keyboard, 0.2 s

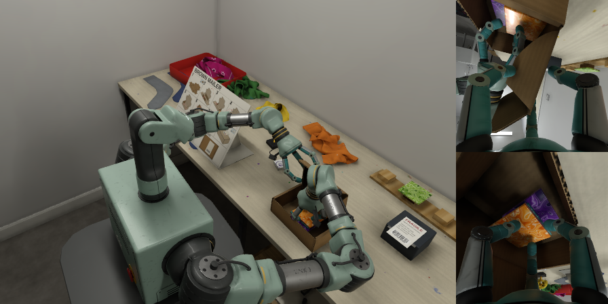R 303 937 810, 1 97 25, -87 -11 48, 45, tips 0 -30 146, 27 15 147, -27 15 147. L 306 825 902, 57 55 -61, 28 56 78, 63, tips 0 39 146, 34 -19 146, -35 -22 147. Base. Camera 984, 2 63 77, 100 -3 0

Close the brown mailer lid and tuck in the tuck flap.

R> z4 thumb 0 1 1 L> d1 s1 x1 middle 1 2 -1
